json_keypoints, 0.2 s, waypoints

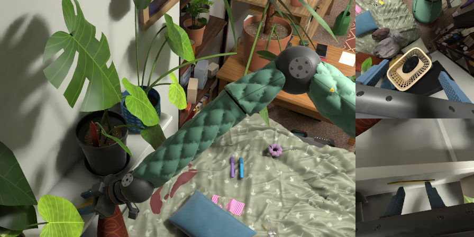R 981 -674 1211, 75 -32 -58, 40 92 0, 45. L 534 -100 1519, 0 0 -100, 0 100 0, 110. Camera 884 -38 2160, -20 -67 -71, -96 28 1
{"right": {"points": [891.3, -635.5, 1280.1, 968.4, -704.1, 1210.9, 994.2, -644.7, 1211.0]}, "left": {"points": [534.3, -100.3, 1638.5, 534.1, -35.0, 1518.6, 534.3, -165.0, 1518.4]}}

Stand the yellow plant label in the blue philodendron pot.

{"right": {"points": [891.3, -634.5, 1275.1, 969.0, -703.0, 1206.3, 994.6, -643.5, 1206.6]}, "left": {"points": [534.8, -99.4, 1638.3, 534.5, -34.2, 1518.4, 534.7, -164.2, 1518.2]}}
